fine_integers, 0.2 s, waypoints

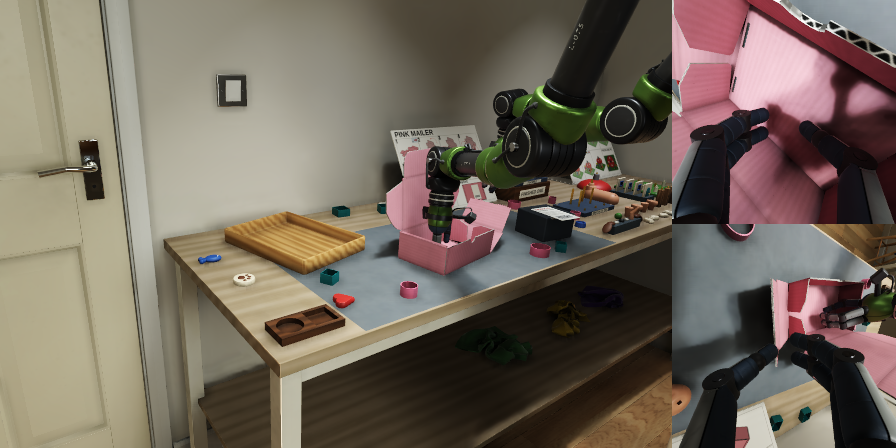R 587 -212 957, -13 52 -84, -21 81 54, 13, tips 0 -15 146, 12 15 147, -12 14 146. L 547 17 832, 29 -42 -86, -48 71 -52, 33, tips 0 26 146, 12 -24 147, -12 -24 147. Base. Camera -257 910 1277, 78 -54 -32, -56 -83 3
58702,-21179,95685,3675,-29257,-8598,1304,0,-1549,14587,1151,1484,14696,-1151,1446,14649,54731,1683,83169,-8507,27551,-7638,3291,0,2557,14574,1151,-2445,14651,-1152,-2443,14679,0,0,0

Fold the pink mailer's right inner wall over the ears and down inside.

58598,-22984,94588,3159,-30361,-8937,2778,0,-2549,14587,1151,2484,14696,-1151,2446,14649,54470,2009,82277,-8524,27587,-7583,5429,0,4667,14782,1151,-2433,14657,-1152,-2395,14660,-1,-10,-4
